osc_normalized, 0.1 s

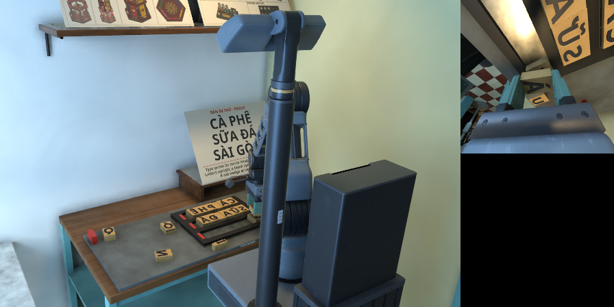R 382 -110 84, 5 -1 -100, 97 -22 5, 49. Base. Camera -711 695 790, 79 -50 -35, -52 -85 4

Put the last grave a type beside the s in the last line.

[0.004, 0.063, -0.028, -0.011, -0.011, 0.124, 0.15, 0.000, 0.000, 0.000]
